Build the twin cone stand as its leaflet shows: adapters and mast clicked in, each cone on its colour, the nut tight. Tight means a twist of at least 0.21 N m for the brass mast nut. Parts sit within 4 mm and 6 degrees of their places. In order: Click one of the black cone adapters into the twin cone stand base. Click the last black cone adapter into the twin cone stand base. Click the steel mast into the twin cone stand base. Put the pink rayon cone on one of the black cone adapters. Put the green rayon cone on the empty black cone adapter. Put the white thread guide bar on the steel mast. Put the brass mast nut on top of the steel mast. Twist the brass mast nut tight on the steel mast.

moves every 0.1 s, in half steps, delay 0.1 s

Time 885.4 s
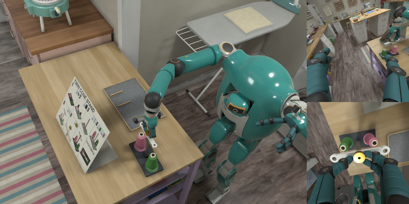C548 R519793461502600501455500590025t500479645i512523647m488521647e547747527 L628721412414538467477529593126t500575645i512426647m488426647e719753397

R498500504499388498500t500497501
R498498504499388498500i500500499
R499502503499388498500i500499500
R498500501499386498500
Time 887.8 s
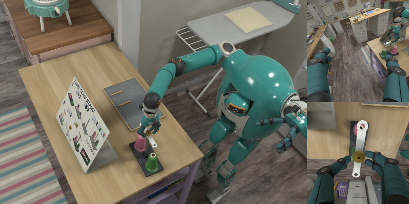C548 R518793460501600502574498567030t500476646i512523647m488523647e548745526 L628721412414538467477529593126t500575645i512426647m488426647e719753397

R500500500500494500500t500504500i500496500m500495500e501492502
R498500501501546502500t500501500i500499500m500499500
R497498499501582502500t500503499i500497499m500498499
R497502499500602500500t500505498i500496499m500497499
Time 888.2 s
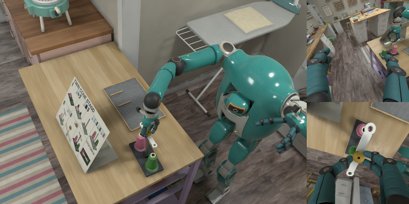C548 R518792460501600502567498575022t500480646i512520647m488518647e548744526 L628721412414538467477529593126t500575645i512426647m488426647e719753397

R497500499500610500500t500506497i500495498
R498500501501612502500t500506498i500494498m500497499
R498500501501612502500t500506498i500493498m500496499e498496501
R499500503501612502500t500505498i500495498m500498499
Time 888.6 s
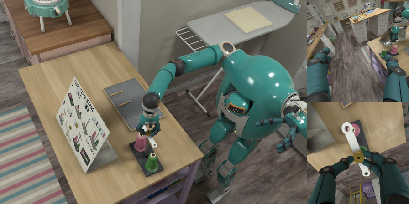C548 R517793460502600502600499495018t500482645i512519646m488516646e548745526 L628721412414538467477529593126t500575645i512426647m488426647e719753397

R499498503501614502500
R499500503501614502500
R499500503501612502500t500506498m500498499
R502498503500612500500t500507498i500494498m500497499
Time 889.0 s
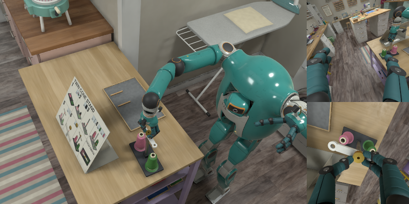C548 R517793461502600502571500429018t500482645i512519646m488516645e548745526 L628721412414538467477529593126t500575645i512426647m488426647e719753397

R502498503500612500500t500505499i500496499m500499500e497496507
R504500502501612502500t500506498i500495498m500498499
R503500501501612502500t500507497i500494498m500497499
R504500500500614500500t500508497i500493498m500496499
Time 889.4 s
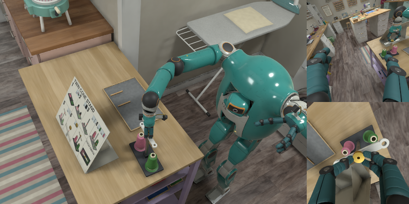C548 R517793462502600502496502400018t500482645i512519646m488516646e547745527 L628721412414538467477529593126t500575645i512426647m488426647e719753397

R504500500501614502500
R504498500501612502500t500509497i500492498m500495499e499498503
R505498497501612502500
R505498497501612502500
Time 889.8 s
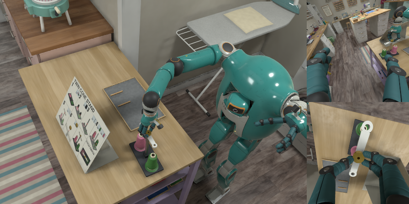C548 R518793462502600502423503436018t500482645i512519646m488516646e547746528 L628721412414538467477529593126t500575645i512426647m488426647e719753397

R505500497500612500500
R504500495498612501500
R502500496501612502500e500496500
R501500495501612502500
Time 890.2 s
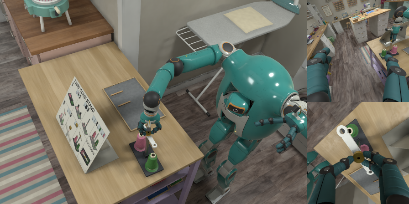C548 R518793462502600501401502514017t500483645i512519646m488516646e547747528 L628721412414538467477529593126t500575645i512426647m488426647e719753397

R501500495501614502500
R500500496501614502500
R499500494501612502500
R500500496501608502500
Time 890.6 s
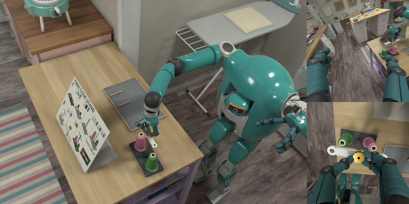C548 R519793461502600501444500583017t500483645i512519646m488516646e547747527 L628721412414538467477529593126t500575645i512426647m488426647e719753397

R498500497501596502500e502496499
R498500497500560500500
Rt500506498
Rt500507498m500494498
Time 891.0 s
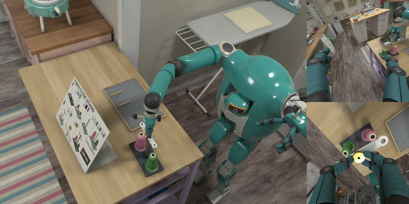C548 R519793460502600502506498600017t500483645i512520646m488516646e547747526 L628721412414538467477529593126t500575645i512426647m488426647e718753397

Rt500508497i500490497
Rt500506498i500493498m500495498
R500500500500496500500t500502499i500497499m500498499
R500498500500486500500t500499500i500501500m500501500
R498500501500450500500t500498500i500502500m500502500
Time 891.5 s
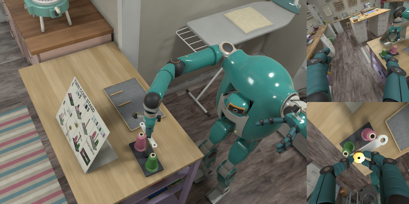C548 R519793460502600501505499600018t500483645i512520647m488516646e547747527 L628721412414538467477529593126t500575645i512426647m488426647e719753397

R499500503498416501500t500497500i500503500m500504500
R499500503499396498500t500496500i500503500m500504500
R499500503499390498500t500495500i500504500m500506500
R501500502499388498500t500495501i500501500
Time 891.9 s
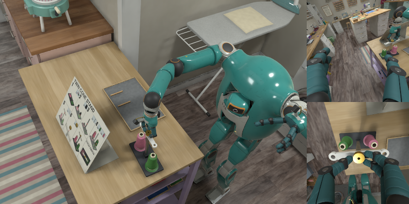C548 R519793461502600501446500584026t500479645i512524647m488520646e547747527 L628721412414538467477529593126t500575645i512426647m488426647e719753397

R500500504499388498500e499494505
R499500503499388498500
R497498502499388498500t500499500
R498502501499388498500
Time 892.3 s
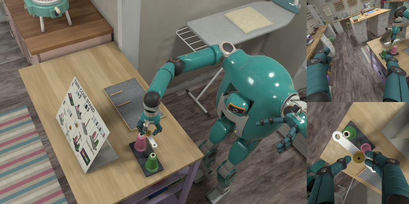C548 R518792461502600501401502516032t500475646i512525647m488524646e547746528 L628721412414538467477529593126t500575645i512426647m488426647e719753397

R498500501499388498500
R497500502500386500500e500494500
R497500499500386500500
R497500499499388498500
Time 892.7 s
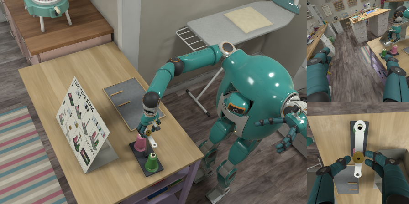C548 R518793462502600502422503438033t500474646i512525647m488524646e547746528 L628721412414538467477529593126t500575645i512426647m488426647e719753397

R497500499499388498500
R497500499499388498500
R498500497499388498500
R498500497499388498500e502492496
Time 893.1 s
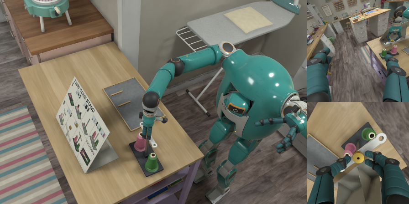C548 R517793461502600502493502400033t500474646i512525647m488524646e547746527 L628721412414538467477529593126t500575645i512426647m488426647e719753397

R499500498499388498500
R499500498499388498500
R501500497499388498500
R501500497500388500500
